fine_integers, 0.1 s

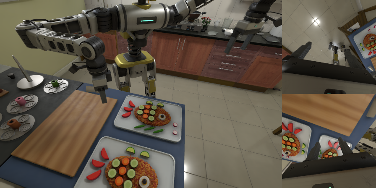R 354 -320 971, 1 0 -100, -99 13 -1, 60. L 439 321 1122, 0 0 -100, 0 -100 0, 110. Base. Camera 776 -356 1357, -65 34 -68, 42 90 5
35360,-31958,97145,-20717,23514,-35,5988,43908,32147,112224,31410,5,-3,11000,0,0,0

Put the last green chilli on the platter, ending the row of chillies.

34000,-33551,97393,-20754,23562,12,5988,43923,32156,112218,31417,4,3,11000,-4,5,2
